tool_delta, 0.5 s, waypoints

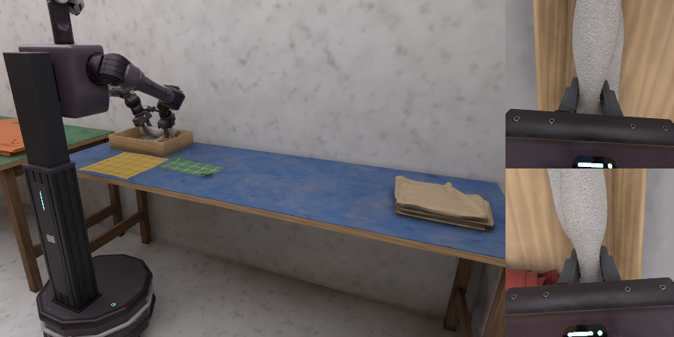R -489 509 1952, -4 91 41, 38 -37 85, 26. L -612 509 2007, 33 91 24, -38 36 -85, 27. Base. Camera 576, 0 35 94, 100 0 0

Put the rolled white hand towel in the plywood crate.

R495508520493500499499 L496493519507500502499 B500500500
